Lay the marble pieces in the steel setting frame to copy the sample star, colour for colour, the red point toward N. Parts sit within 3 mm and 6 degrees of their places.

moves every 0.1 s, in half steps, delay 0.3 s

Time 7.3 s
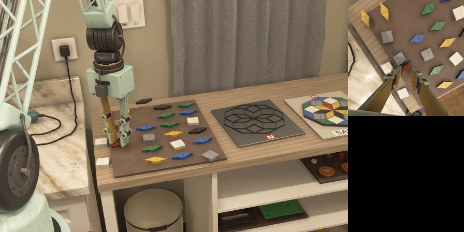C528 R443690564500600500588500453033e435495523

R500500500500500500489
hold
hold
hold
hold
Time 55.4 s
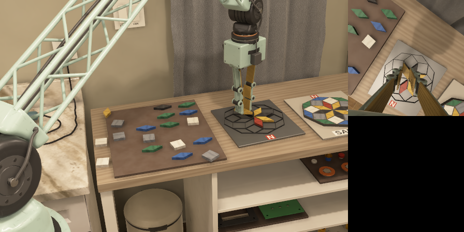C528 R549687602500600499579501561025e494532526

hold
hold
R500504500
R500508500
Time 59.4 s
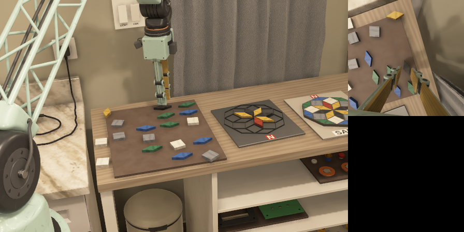C528 R478685625501600499525500597037e451522542

hold
hold
hold
hold
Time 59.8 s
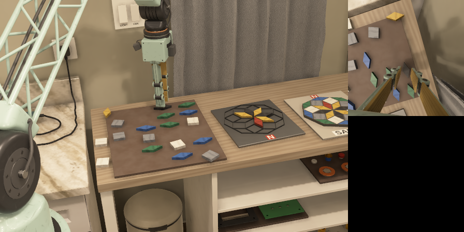C528 R478687626500600500525500597037e451523542

R500506500
R500512500
R500514500
R500512500
R500510500
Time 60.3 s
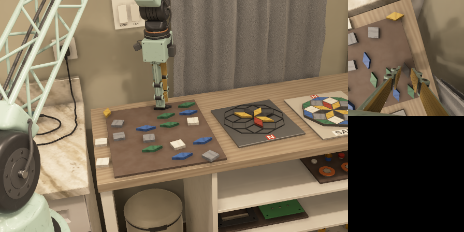C528 R478688626500600500525500597037e452523542

R500508500
R500504500
R500502500500500500486
hold
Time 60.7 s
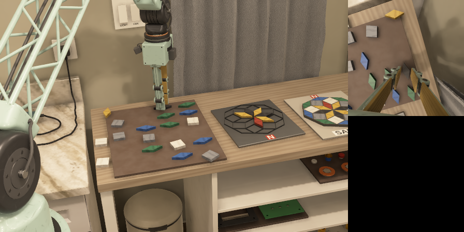C528 R478690625500600500525500597037e452525543

hold
hold
R500500500502500499494
hold
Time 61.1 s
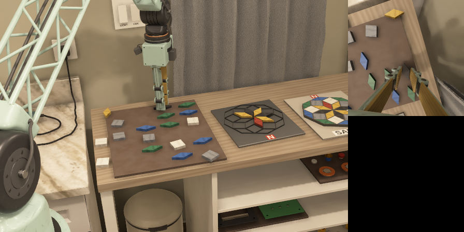C528 R478691625500600500525500597026e452525544

R500500500500500500500
hold
hold
R500492500
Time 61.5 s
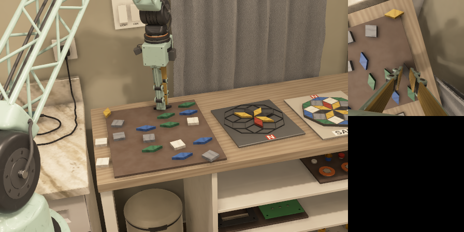C528 R478691626500600501525499597025e452525543

R502484499
R509466495
R522454490
R550454477500498500500
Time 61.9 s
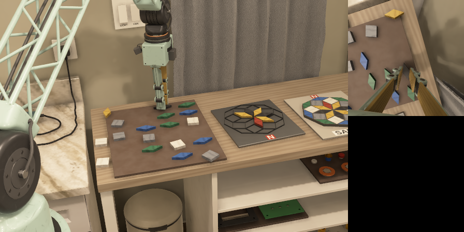C528 R478690626500600500525500597025e452525543

R576466466
R594482457499496502500
R601492452498496501500
R605500453498494499500
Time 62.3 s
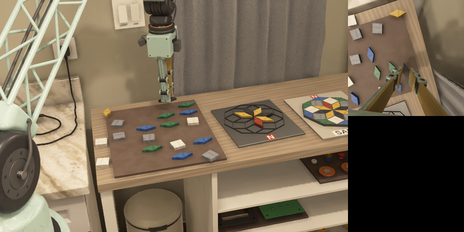C528 R485681623501600501524499597025e454519539

R605502453499494498500
R605500453499494498500
R603502452499494498500
R603502452499494498500
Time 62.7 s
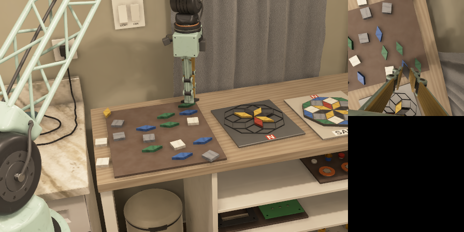C528 R506680613499600500520500598025e466518533

R605508451499494496500
R603516454499496496500
R598526456499496496500
R576530466
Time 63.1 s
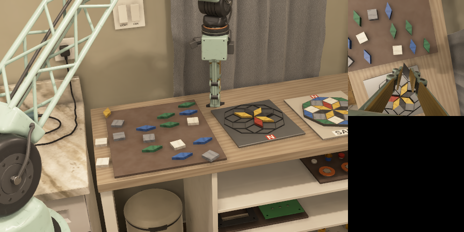C528 R528680604499600500516500599025e480520527

R552528477
R526518488
R508508498
R498504501
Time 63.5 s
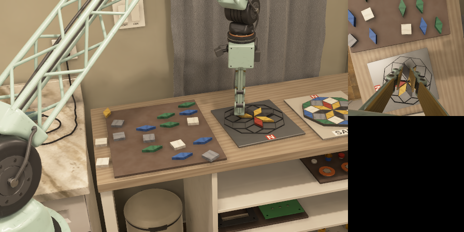C528 R546685596498600500513500599025e492525523

hold
hold
hold
R500504500
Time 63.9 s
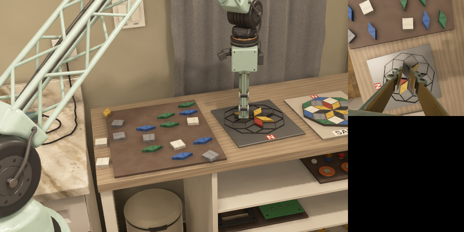C528 R548687595500600500513500599025e494526523

R500510500
R500512500
R500510500
R500506500
R501504502
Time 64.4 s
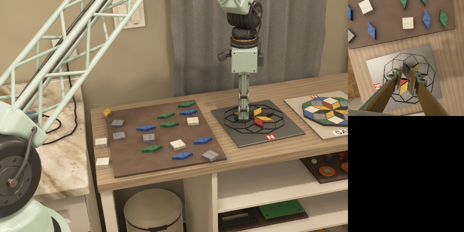C528 R548689595500600500513500599025e494527523

hold
R500500500
hold
hold
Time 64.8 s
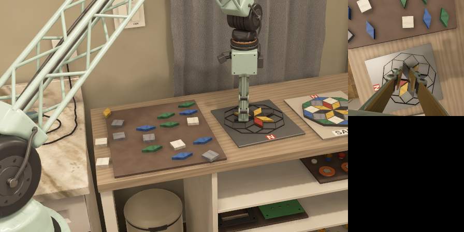C528 R548690595500600500513500599025e494528524

R500500500501500502510
R500500500501500502505
hold
hold
hold
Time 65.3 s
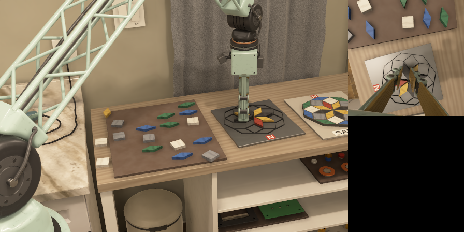C528 R548690595500600500513500599025e495528523

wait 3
R500494500
R498486501500500500506
R490468503
R477456507500502500500
